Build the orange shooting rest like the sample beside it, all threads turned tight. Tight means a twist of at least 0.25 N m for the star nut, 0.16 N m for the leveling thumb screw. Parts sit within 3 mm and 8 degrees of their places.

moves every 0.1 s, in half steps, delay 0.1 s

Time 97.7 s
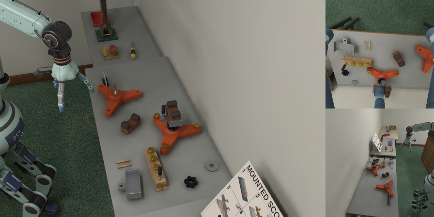C541 R413712508500600500519500598142t500418647i571541647m429541647e334631537

hold
B503499502
B510496508
B519491515
B529487523
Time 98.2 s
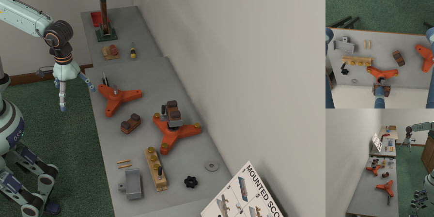C541 R415711508500600500517500599142t500418647i571541647m429541647e335631537

B538483529
B546480535
B552478540
B557477545
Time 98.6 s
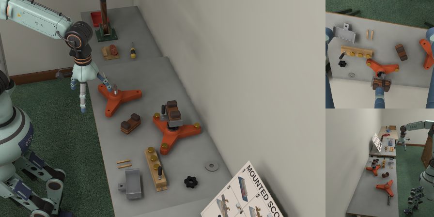C541 R434712507500600500508500600142t500418647i571541647m429541647e350631529

B560476547
B562475548
B562474549
B561475548
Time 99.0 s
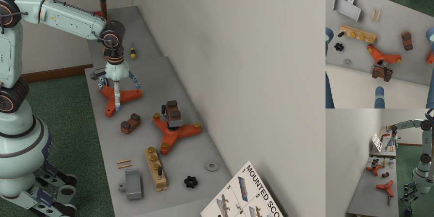C541 R463712510500600500494500600142t500418647i571541647m429541647e375631520

B558476545
B553478541
B547480537
B541483532
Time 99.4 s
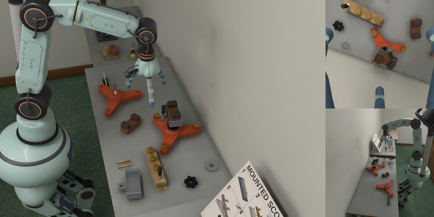C541 R489712516499600500480500598142t500418647i571541647m429541647e401631514

B533486526
B523490518
B513494511
hold
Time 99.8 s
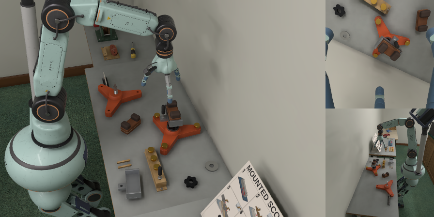C541 R502712520499600500474500596142t500418647i571541647m429541647e417631512

hold
hold
hold
hold
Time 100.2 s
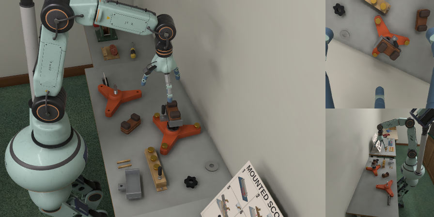C541 R502712521500600500473500596142t500418647i571541647m429541647e418631512

hold
hold
hold
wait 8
R509510498t500502500i498499500m502499500
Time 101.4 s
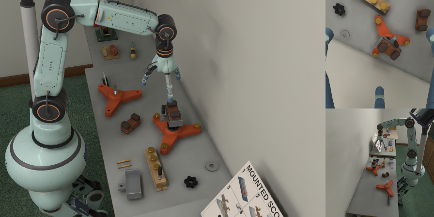C541 R502712521500600500473500596142t500418647i571541647m429541647e418631512

R518520493500498500500t500512500i490494500m510494500
R528532492500494500500i490494500m510494500
R539544488500492500500t500510499i491495499m509495499
R550558484500488500500t500507499i491495499m509495499
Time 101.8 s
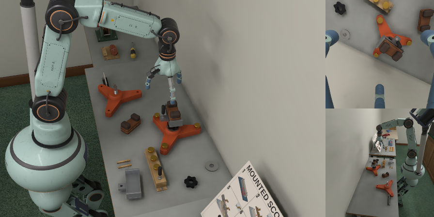C541 R505716520499600500471500596128t500428647i562536647m438536647e422632512

R559570482500484498500t500506500i490495500m510495500
R566578479500482498500t500506500i489494500m511494500
R572586478500480500500t500506500i489494500m511494500
R572588478500478498500t500507500i490494500m510494500
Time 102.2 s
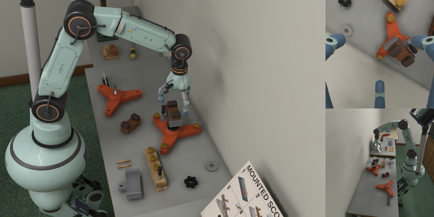C541 R518730516499600500461500592106t500436647i551530647m449530647e437638512

R572588478500478498500t500508500i490494499m510494499
R572588476498480498500t500508500i490494495m510494495
R572590476498480498500t500509500i490494492m510494492
R570590478500478498500t500509500i494496494m506496494
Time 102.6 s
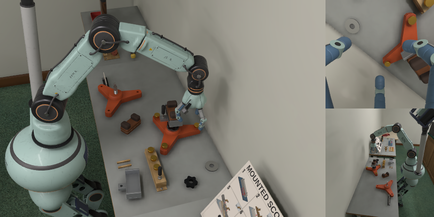C541 R533749511499600500447499585080t500445646i539522645m461522645e455651511

R568590479500478498500t500511496i496497494m504497494
R568592479498480498500t500512492i498499496m502499496
R566594479498480498500t500510492i498499498m502499498
R559590482500480498500t500506501i493496497m507496497
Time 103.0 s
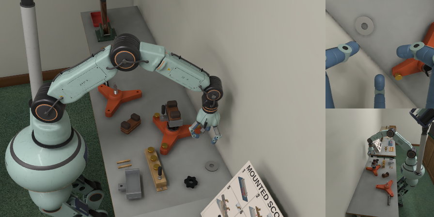C541 R548769506499600500434499575059t500459643i531518637m469518637e471668509

R550582484501482496500t500498503i499500500m501500500
R539570488501488496500t500501497i501501500m499501500
R526558493500492498500t500503496i498499499m502499499
R515546497t500501497i502501500m498501500
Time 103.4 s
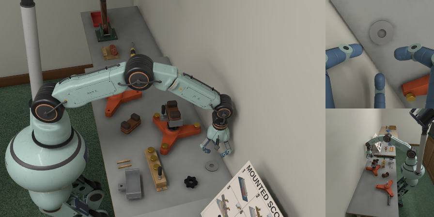C541 R559787503499600500425499566053t500463641i528517636m472517636e481687507

R504532499t500500498
R500516498t500500498
R500504500
hold
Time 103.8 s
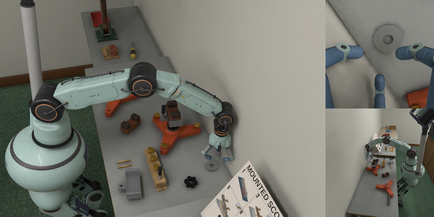C541 R561794502500600500424500565053t500465637i530517636m470517636e483693506

R500500500500498500500
hold
hold
R491506496
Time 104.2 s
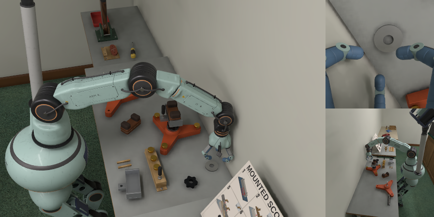C541 R561794502500600500424500564054t500465636i530518636m470518636e483693506

R483516492
R480530488
R480542488
R487544493
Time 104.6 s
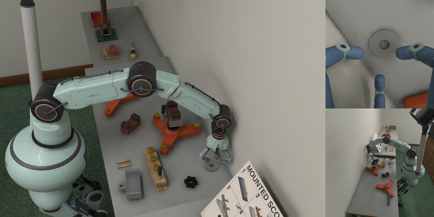C541 R558797501500600500424500564054t500465636i530518636m470518636e483692505

R494540499
R498530500
R500520500
R500512500
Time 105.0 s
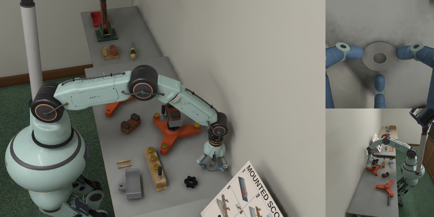C541 R556806500500600500423500564054t500465636i530518636m470518636e484696505

R500512502
hold
hold
Rt500504498i495497499m504497499
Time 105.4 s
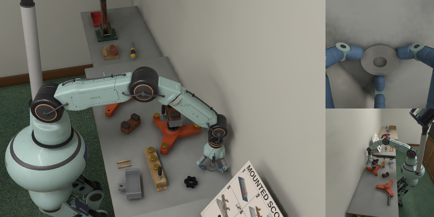C541 R556808500500600500424500564054t500465636i531518636m470518636e484697505

Rt500505497i493496498m506496498
R500502500
Ri495497498m506497498
hold
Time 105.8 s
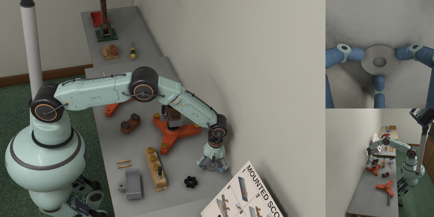C541 R556808500500600500424500564050t500468634i529517635m471516635e484697505

hold
Rt500503500m504498499
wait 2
R500496500
R500484500
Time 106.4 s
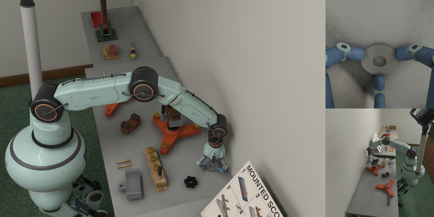C541 R556808500500600500424500564049t500467635i528516635m472516635e484697505

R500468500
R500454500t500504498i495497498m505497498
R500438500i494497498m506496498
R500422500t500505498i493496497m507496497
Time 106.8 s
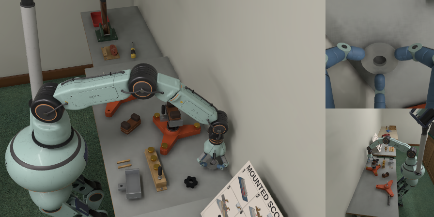C541 R556802500500600500424500564049t500467635i528516635m472516635e483693505

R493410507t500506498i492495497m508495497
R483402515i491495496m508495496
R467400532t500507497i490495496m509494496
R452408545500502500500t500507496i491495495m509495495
